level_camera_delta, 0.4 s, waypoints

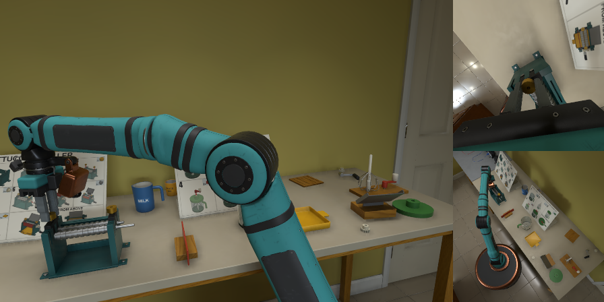R -489 317 680, 0 100 0, 5 0 100, 25. Base. Camera 472, -1 23 97, 100 3 0

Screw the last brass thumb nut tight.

R501502501500502500515 B500500500
